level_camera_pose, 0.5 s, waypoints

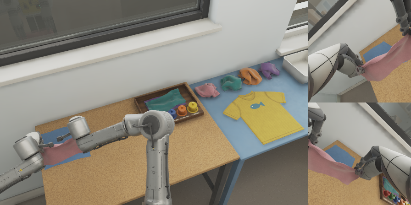R -380 1091 817, -3 100 8, -38 -9 92, 0, tips 17 44 133, 26 53 136, 3 49 134, -11 49 131. L -545 1110 750, -4 100 8, 37 9 -92, 0, tips 17 -40 135, 25 -53 135, 9 -54 137, -12 -51 132. Base. Camera 1338, -1 73 68, 100 2 0
R405773454497600508462491592000t500500500i500500500m500500500r500500500 L364777437496600508537509408000t500500500i500500500m500500500r500500500 B500500500

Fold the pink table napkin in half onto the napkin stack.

R399772469495599513462487592000t504531484i493479490m502493496r500502500 L358777453495599513537514408001t505463482i494520490m496513493r500499500
